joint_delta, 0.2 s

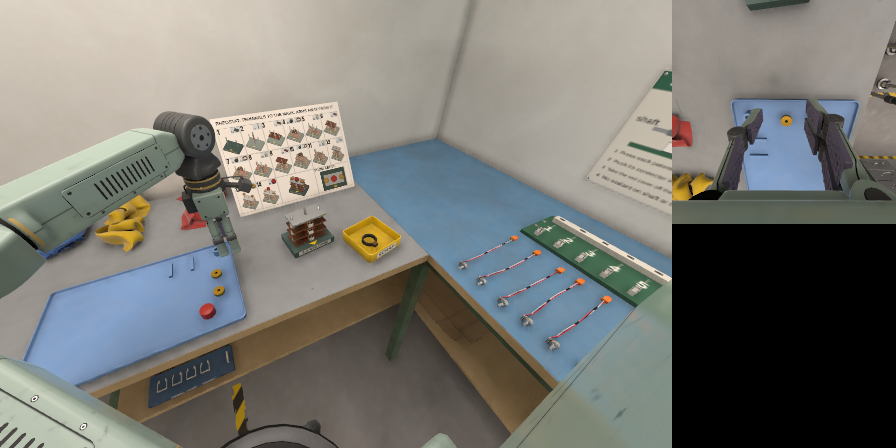R joints -47 109 83 99 70 93 41, 724 -44 908, 0 0 -100, -100 8 0, 54. Torso joints 580. Base. Camera 229 -43 1319, 65 -39 -65, -52 -86 0

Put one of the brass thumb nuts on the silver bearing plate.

R452490527521516471375484 T501 B500500500
